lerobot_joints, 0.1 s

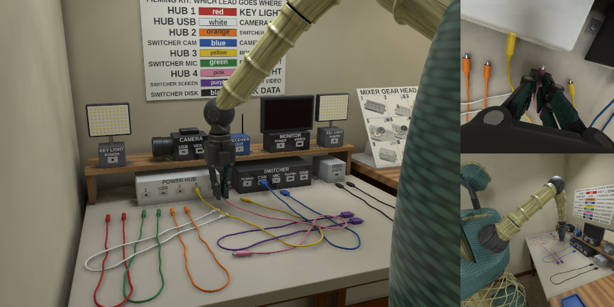R joints 127 12 18 94 -34 -40 52, 803 -177 46, 0 0 -100, -39 -92 0, 10. Torso joints 596. Base. Camera 21 451 431, 73 -63 -26, -65 -76 -1
{"j1.pos": 127.0, "j2.pos": 11.9, "j3.pos": 17.6, "j4.pos": 93.9, "j5.pos": -34.0, "j6.pos": -40.2, "j7.pos": 51.8, "grip.pos": 9, "t1.pos": 596.4, "forward.pos": 0.0, "left.pos": 0.0, "turn_left.pos": 0.0}

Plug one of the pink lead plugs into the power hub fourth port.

{"j1.pos": 126.3, "j2.pos": 11.8, "j3.pos": 17.8, "j4.pos": 92.5, "j5.pos": -33.7, "j6.pos": -40.9, "j7.pos": 51.3, "grip.pos": 5, "t1.pos": 596.4, "forward.pos": 0.2, "left.pos": 0.0, "turn_left.pos": 0.0}
